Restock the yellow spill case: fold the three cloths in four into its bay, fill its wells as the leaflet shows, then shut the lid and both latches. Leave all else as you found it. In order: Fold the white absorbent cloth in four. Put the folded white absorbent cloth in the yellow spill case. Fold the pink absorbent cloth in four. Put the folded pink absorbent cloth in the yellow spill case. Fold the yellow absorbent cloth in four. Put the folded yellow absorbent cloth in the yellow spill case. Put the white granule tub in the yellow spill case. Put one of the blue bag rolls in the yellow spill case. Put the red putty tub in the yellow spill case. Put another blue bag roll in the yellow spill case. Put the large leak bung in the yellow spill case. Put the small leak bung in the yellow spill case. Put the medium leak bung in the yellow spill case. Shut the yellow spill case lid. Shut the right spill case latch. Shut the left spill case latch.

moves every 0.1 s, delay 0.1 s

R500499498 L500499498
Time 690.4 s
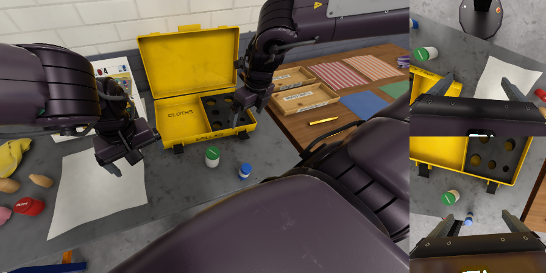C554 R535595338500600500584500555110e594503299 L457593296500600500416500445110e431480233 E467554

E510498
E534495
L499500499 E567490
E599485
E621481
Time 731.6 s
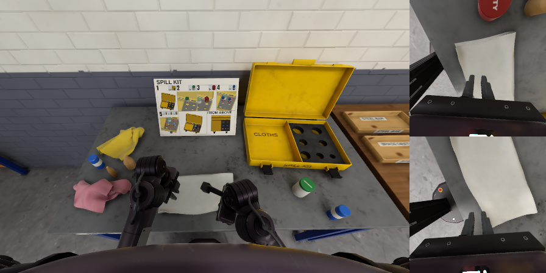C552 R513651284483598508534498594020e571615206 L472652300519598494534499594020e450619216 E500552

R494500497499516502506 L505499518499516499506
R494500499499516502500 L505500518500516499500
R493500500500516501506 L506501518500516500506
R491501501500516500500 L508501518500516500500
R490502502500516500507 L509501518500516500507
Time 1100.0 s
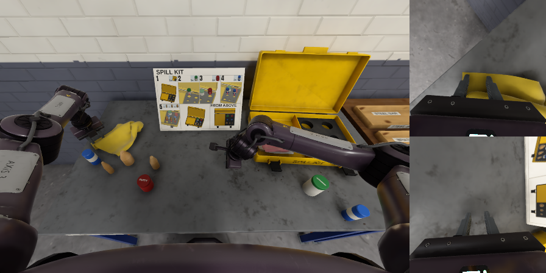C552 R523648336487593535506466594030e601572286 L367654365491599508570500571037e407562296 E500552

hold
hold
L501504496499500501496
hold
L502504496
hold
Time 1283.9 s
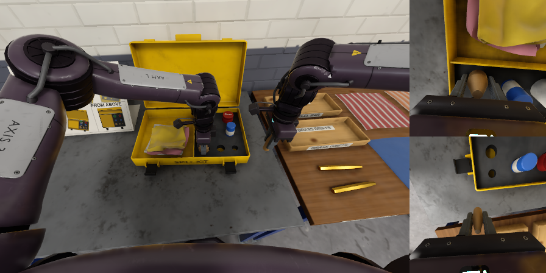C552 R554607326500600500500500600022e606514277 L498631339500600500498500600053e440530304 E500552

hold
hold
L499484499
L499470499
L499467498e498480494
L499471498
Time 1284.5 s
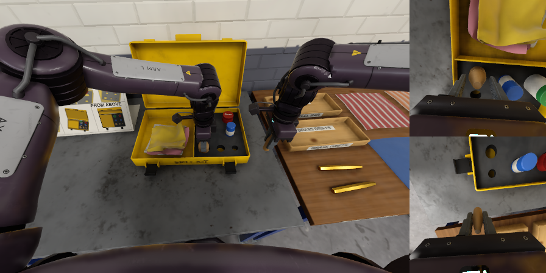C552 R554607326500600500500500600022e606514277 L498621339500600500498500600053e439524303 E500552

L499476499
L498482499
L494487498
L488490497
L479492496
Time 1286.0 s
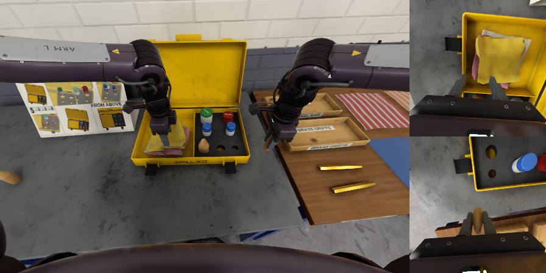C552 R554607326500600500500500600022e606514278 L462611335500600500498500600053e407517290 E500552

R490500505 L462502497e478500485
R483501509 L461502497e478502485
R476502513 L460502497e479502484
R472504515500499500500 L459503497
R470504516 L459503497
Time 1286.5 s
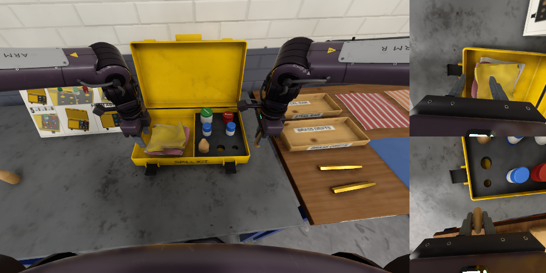C552 R544608333500600499499501600022e597514286 L440612334500600500498500600053e394518281 E500552

R472504515 L459502497
R476505513501500500500 L459502497
R482505510 L459502497
R488506506 L460503497e487504485
R495507503 L460502497e489503486
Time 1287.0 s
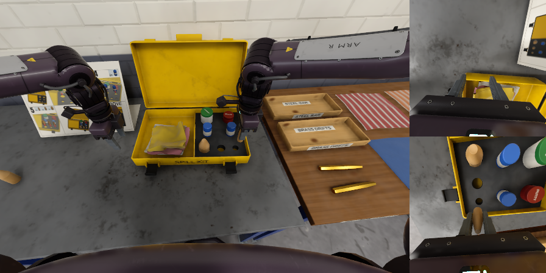C552 R532611339500600500499500600022e586516293 L417614333500600500498500600053e385521270 E500552

R500507500 L460501497
R502508499 L460502497e489512488
R502510499 L460502497e490514490
R501511499 L461502497e493509492
R501512499 L462502497e495504493
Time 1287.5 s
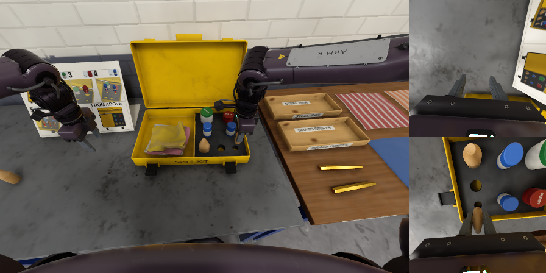C552 R532616340500600500499500600022e585518295 L395616332500600500498500600053e378527262 E500552

R501513499 L462501496
R501513498 L463500497
R501507499 L464500497e497509498
R501502499 L465501496e498508499
L467500496
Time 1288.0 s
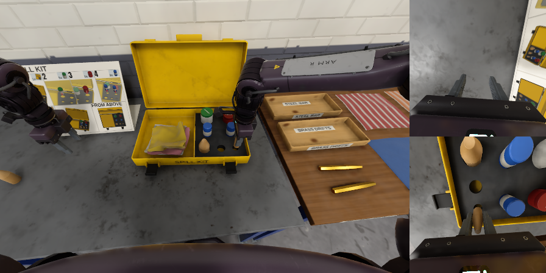C552 R532622340500600500499500600022e585521296 L374617331500600500498500600053e376531259 E500552

L468499497
L469499496
L471499495
L471499492
R501499499 L471499490
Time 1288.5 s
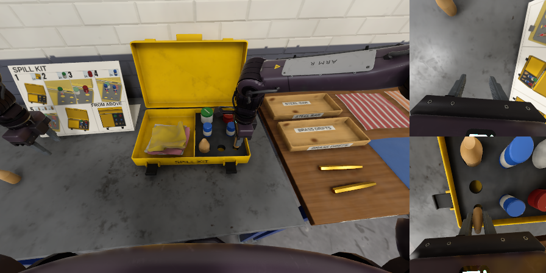C552 R532622340500600500499500600022e585521296 L356617329500600500498500600053e376532259 E500552

L472498489
L473498488
L474498486
L475498485e499508501
L475498485
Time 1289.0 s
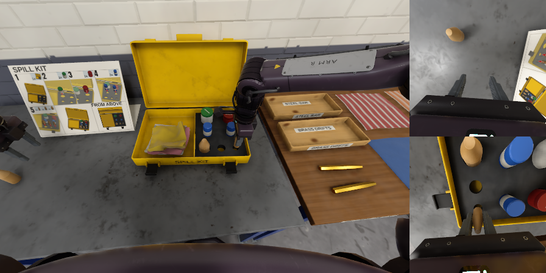C552 R532622340500600500499500600022e585521296 L340617323500600500498500600053e375534258 E500552

L475500483
L476498483
L476498482
L477498483
L479498485
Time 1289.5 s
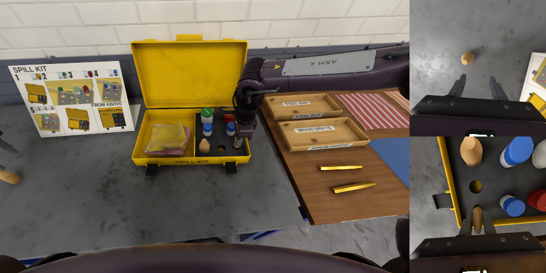C552 R532622340500600500499500600022e585521296 L326617314500600500498500600053e375536259 E500552

L488498490
L498498496
L502498498
hold
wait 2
L503499498
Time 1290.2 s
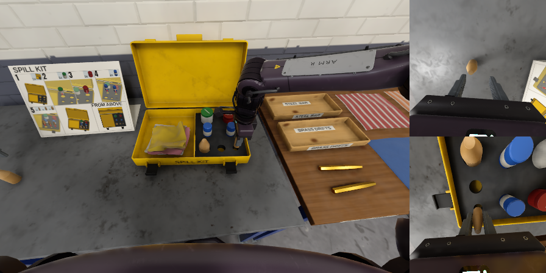C552 R532622340500600500499500600022e585521296 L323617312500600500498500600053e376536260 E500552

L505499497
hold
hold
hold
hold
R501501499 L497502493
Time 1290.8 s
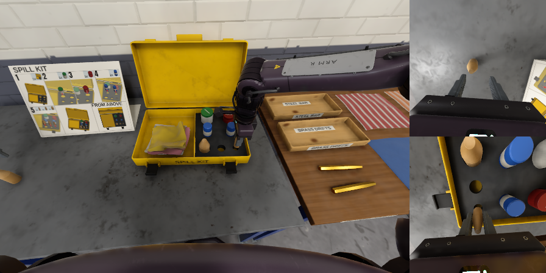C552 R532622340500600500499500600022e585521296 L323617311500600500498500600053e375536259 E500552

R501503499 L493505487
R501503499 L493506487
R501503499 L496507491
R501503500 L499508495
R502503500 L502509497
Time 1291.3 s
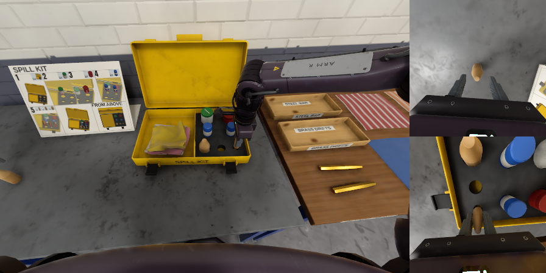C552 R532624340500600500499500600022e585522297 L320621307500600500498500600053e374538258 E500552

L502510498
L502512498
L502513498e501510505
L502513498e501512505
Re496498501 L501514498
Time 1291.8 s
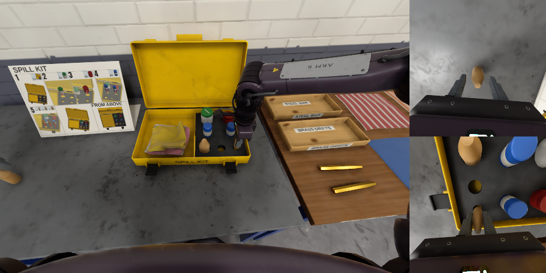C552 R532624340500600500499500600022e585522297 L320628307500600500498500600053e374542258 E500552

L502514499
L502508499
L502502499
hold
L502498498
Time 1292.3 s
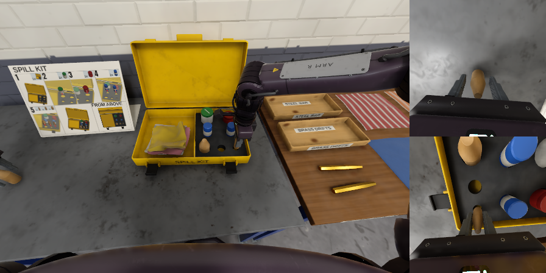C552 R533624340500600500499500600022e585522297 L320633307500600500498500600053e374544259 E500552

hold
R501500499 L502498498501500500495
R501503499
R501506498 L502499499500500500500
R501507499 L502499499500500500495
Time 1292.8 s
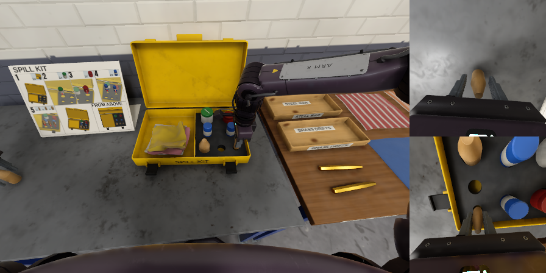C552 R533626340500600500499500600022e585523297 L320633307500600500498500600048e374544258 E500552

R501508499 L502498499500500500495
R501508499 L502498498500500500495
R501507499 L502499498500500500495
R501507499 L501499498500500500495
R501507499 L501498498500500500495
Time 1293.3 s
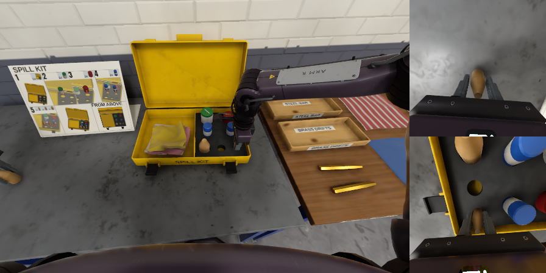C552 R532630340500600500499500600022e584525298 L320633307500600500498500600035e374544259 E500552

R501504499 L502498498500500501495
L502498498500500501495
hold
hold
L502499499500500500495
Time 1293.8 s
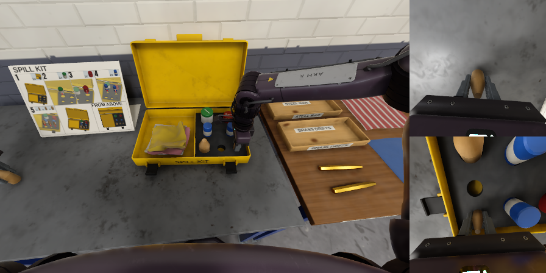C552 R532631340500600500499500600022e584526299 L320633307500600500498500600031e374544258 E500552

hold
R501500499500500500512
hold
hold
R501499499
hold
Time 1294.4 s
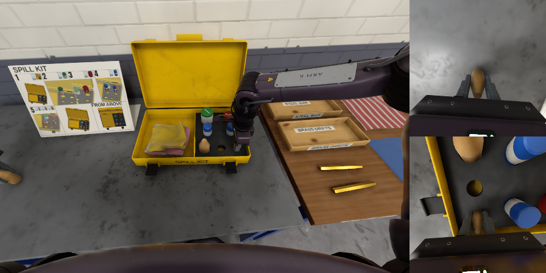C552 R532631340500600500499500600032e584526299 L320633307500600500498500600030e374544258 E500552

hold
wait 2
R501485499 L502492498
R501471499 L502485498
R501467498e501482493 L502483498
R501471498e499484494 L502485499
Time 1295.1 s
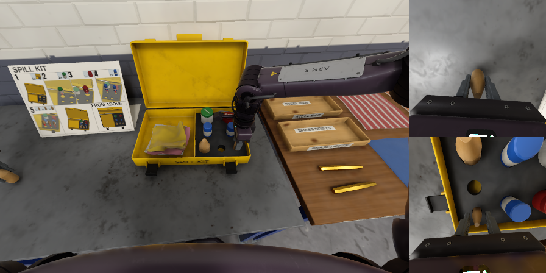C552 R532623340500600500499500600034e585520296 L320629307500600500498500600030e374542257 E500552

R501477499e498489496 L506488502
R501482499e499492497 L510489506
R504485496e502493496 L517490510
R508487492 L524491515
R512489488 L530492518
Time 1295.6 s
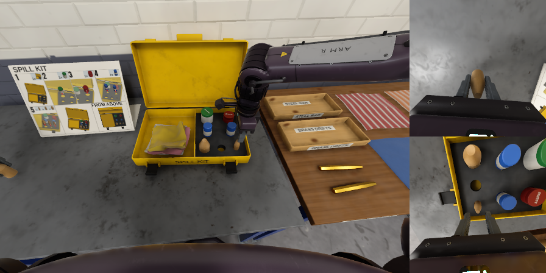C552 R533612339500600500499500600034e588515293 L325624311500600500498500600030e374540256 E500552

R515491484 L534492521
R516494482 L538492523
R515496480 L541493523
R514498479 L541493521
R513500479 L541494518
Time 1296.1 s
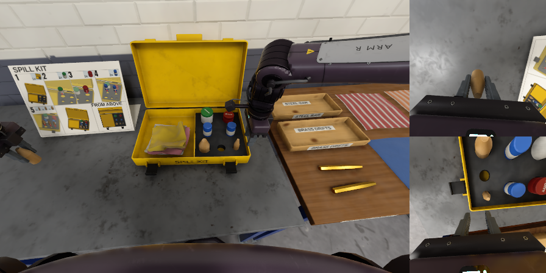C552 R541609330500600500499500600034e597514286 L344620324500600500498500600030e374538258 E500552

R513501478 L540494514e504494508
R513502476e516500487 L539494509
R513503474e515500487 L538493505
R513504472 L537494502
R513506470 L537494501
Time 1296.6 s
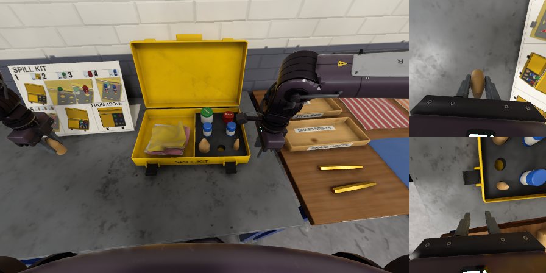C552 R547610318500600500499500600034e607515278 L366617330499600500498500600030e374536258 E500552

R512507469 L537494501
R512509468 L538494502e503494505
R512510469 L539494502e505492509
R508506480 L540494502e506492511
L540495501e507489511
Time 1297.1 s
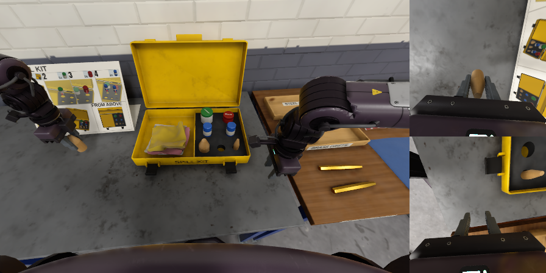C552 R553615302500600500499500600034e615520270 L386615332499600500498500600030e376534261 E500552

R500500499 L540495502e508488512
L539495502
L540495501500500499500
L541495501e512490517
L541495501e515485518
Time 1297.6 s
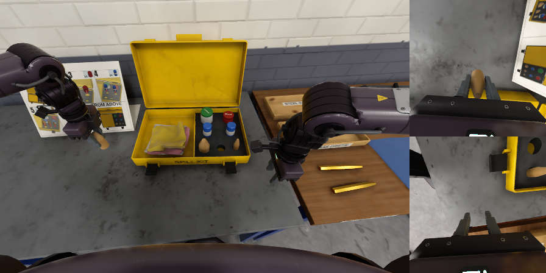C552 R553615301500600500499500600034e615520270 L408612333500600500498500600030e380529268 E500552

L541495501e516488519
L540495501e516492519
L540495501e517493520
L540496501e521488520
L539497501e523485519
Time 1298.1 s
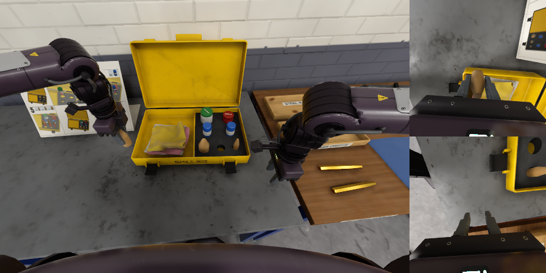C552 R553615301500600500499500600034e615520270 L430610335500600500498500600030e389522277 E500552

L539496501
L539496501
L538498501
L537498501
L536498501
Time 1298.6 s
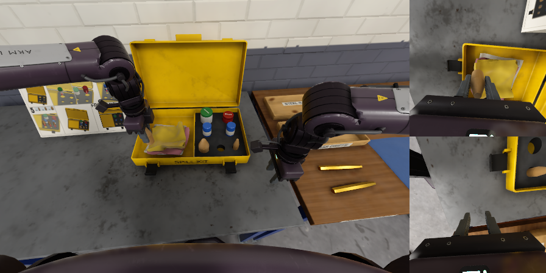C552 R553615301500600500499500600034e615520270 L452609336500600500498500600030e401519287 E500552

L536498501e529492515
L536498501e532488513
L537498501e532493514
L538499501e532498514
L539499501
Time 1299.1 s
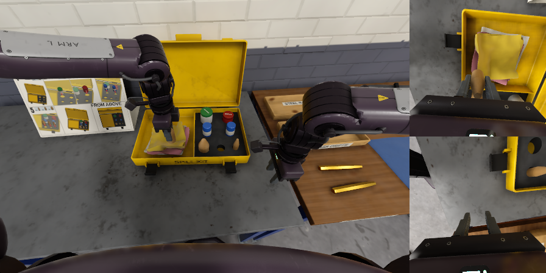C552 R553615301500600500499500600034e615520270 L472609337500600500498500600030e417516295 E500552

L541499501
L541499501
L539499501
L537499500
L535499500
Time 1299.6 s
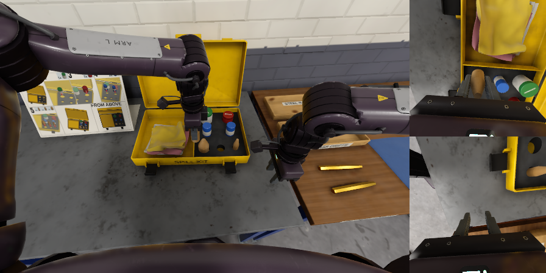C552 R553615301500600500499500600034e615520270 L494608338500600500498500600030e436517300 E500552

L532499501
L528499500
L523499500e525500499
L517499500e521500499
L512499500
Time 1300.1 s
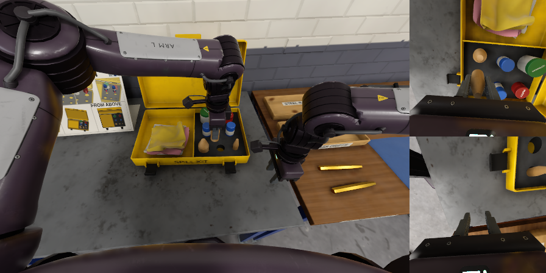C552 R553615301500600500499500600034e614520270 L511608339500600500498500600030e450518301 E500552

L507502499
L504504499
L503508500
L502513499
L502516498
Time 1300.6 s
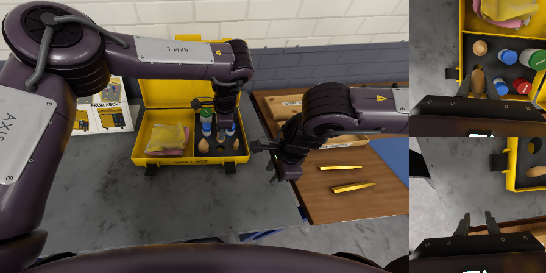C552 R553615301500600500499500600034e614520270 L515611339500600500498500600030e453521302 E500552

L501518499
L501519499
L500518499
L499511499
L499503499
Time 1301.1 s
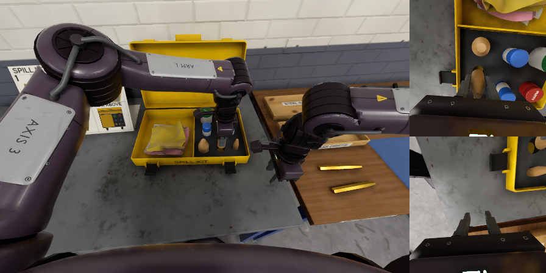C552 R553615301500600500499500600034e614520270 L515622339500600500498500600030e454527303 E500552

hold
hold
hold
hold
R498500499 L497499499
R497500499 L496499499
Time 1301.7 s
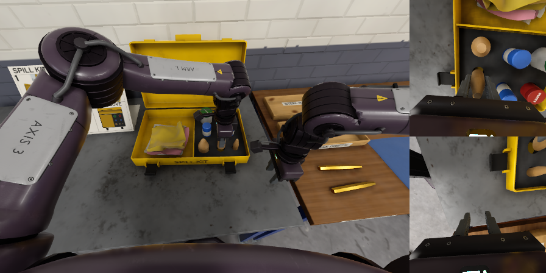C552 R553615301500600500499500600034e614520270 L515622339500600500498500600030e454527303 E500552

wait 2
L499499499
hold
L499501499
L499503499
L500504500
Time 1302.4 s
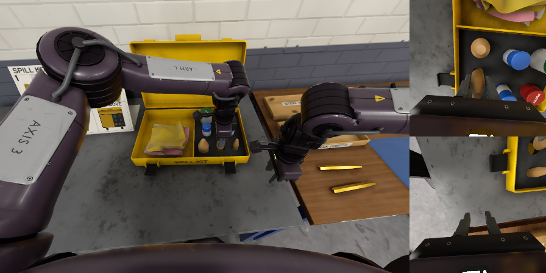C552 R552615301500600500499500600034e614520271 L515622340500600500498500600030e454527303 E500552

L500504500
L499503499
L499501499
R499499499
hold
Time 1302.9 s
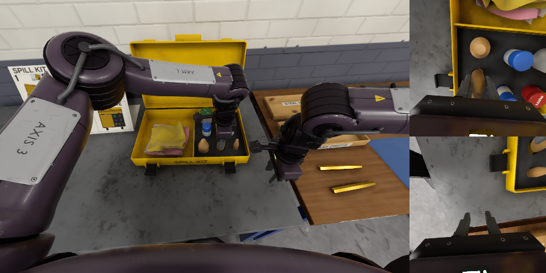C552 R552615301500600500499500600034e614520271 L515624340500600500498500600030e455529303 E500552

hold
L499502499
L499506499
L499508499
L499507499
L498507499
L498507499
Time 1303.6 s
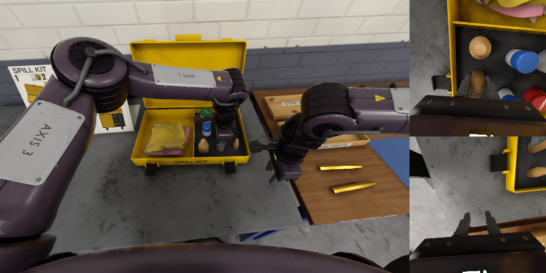C552 R552615301500600500499500600034e614520271 L515628340500600500498500600030e455531304 E500552

L499507499
L499506498
L499504498
hold
hold
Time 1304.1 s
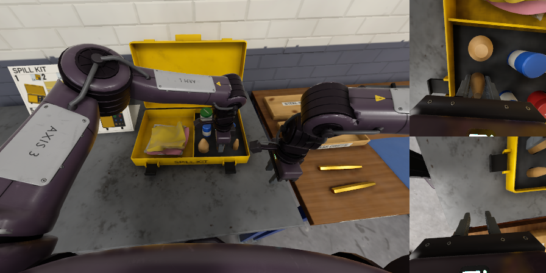C552 R552615301500600500499500600034e614520271 L515631340500600500498500600030e455533304 E500552

hold
L499498499500500500511
hold
L499499499
hold
hold
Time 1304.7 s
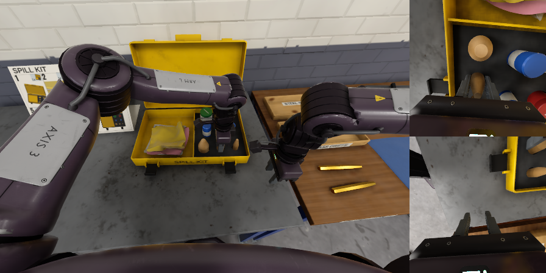C552 R552615301500600500499500600034e614520271 L515631340500600500498500600042e455533304 E500552

hold
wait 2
L499487499
L499475499e500486497
L499471498e500483496
L498473498e501485496
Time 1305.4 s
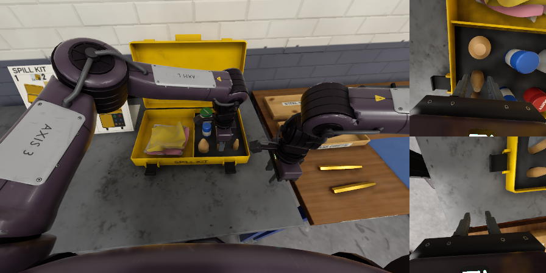C552 R552615301500600500499500600034e614520271 L515624340500600500498500600041e455527303 E500552

L499474499
L499475499500501501505
L496477500503506503500
L495478502505510505510
L492478504506512506500
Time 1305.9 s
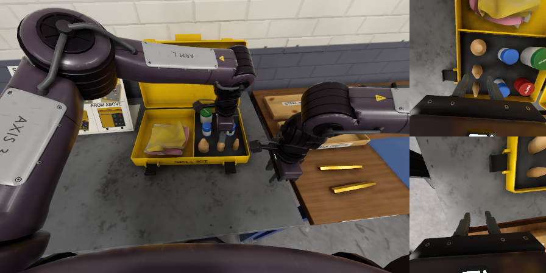C552 R552615301500600500499500600034e614520271 L514611340497600503504497600041e455519300 E500552

L489479506507512507510
L487480508507512507500
L485480510506512507505
L484480511506512507500
L484480512506512506505
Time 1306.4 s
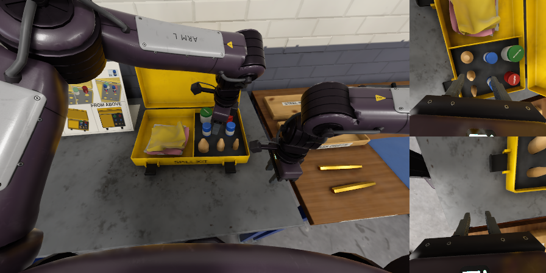C552 R552615301500600500499500600034e614520271 L508600345487598517528487595060e456509296 E500552

L484480513506513506500e500484491
L484480514507513507504
L485479514507512507500
L486478514506512506507
L487477516506512506500
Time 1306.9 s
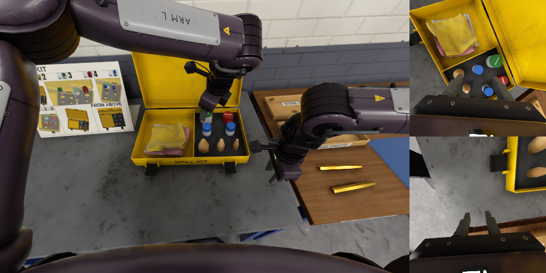C552 R552615301500600500499500600034e614520271 L500589353480593532552482584076e454501290 E500552

L487476518507512507507
L488474520507512507500
L488473521507512506506
L487472524507512506500
L487472526506512507507
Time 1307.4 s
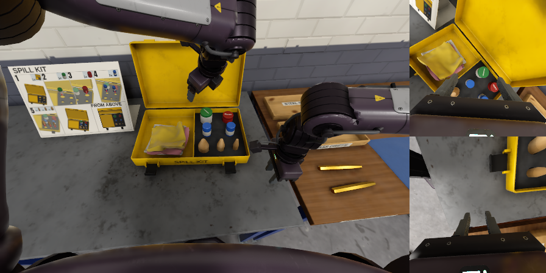C552 R552615301500600500499500600034e614520271 L494575365479585548572480566089e452495286 E500552

L488472527506512507500
L489474527507512506507e494499500
L489475527507512506500e491503504
L490478527507512506506e490506506
L491480526507512506500e492505505
